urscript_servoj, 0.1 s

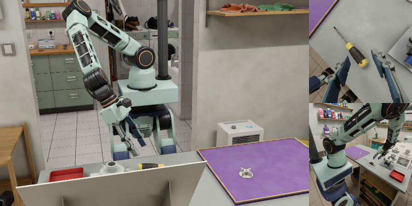R joints 75 51 58 113 -19 39 -66, 469 -101 118, 19 46 -87, 81 -57 -12, 54. Torso joints 401. Base. Camera 1452 -251 636, -92 20 -34, 22 97 -2
servoj([1.3049, 0.8915, 1.0066, 1.9724, -0.3309, 0.6754, -1.1543])
rq_move(156)
set_torso([0.401])
set_base([0.000, 0.000, 0.0000])

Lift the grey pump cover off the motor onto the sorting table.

servoj([1.2641, 0.7228, 0.9638, 1.9843, -0.2527, 0.6443, -0.9302])
